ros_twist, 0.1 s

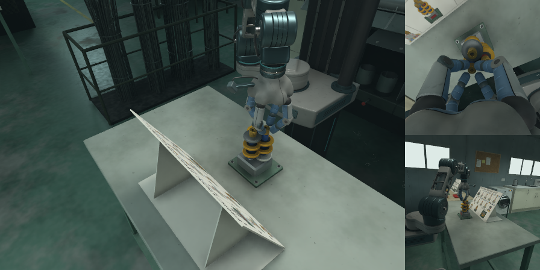R 431 215 1027, 0 0 -100, -96 -28 0, 23, tips 0 -21 157, 19 0 156, 0 21 157, -21 0 157. Base. Camera 894 598 1503, -41 -64 -65, -80 59 -6

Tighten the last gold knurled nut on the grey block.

twist: {linear: {x: 0.000, y: 0.000, z: 0.000}, angular: {x: 0.00, y: 0.00, z: 0.00}}
gripper: {position: 0.015}
thumb: {thumb_x: 0.000, thumb_y: 0.000, thumb_z: 0.000}
index: {index_x: 0.000, index_y: 0.000, index_z: 0.000}
middle: {middle_x: 0.000, middle_y: -0.010, middle_z: 0.000}
ring: {ring_x: 0.000, ring_y: 0.000, ring_z: 0.000}
cmd_vel: {linear: {x: 0.000, y: 0.000}, angular: {z: 0.00}}
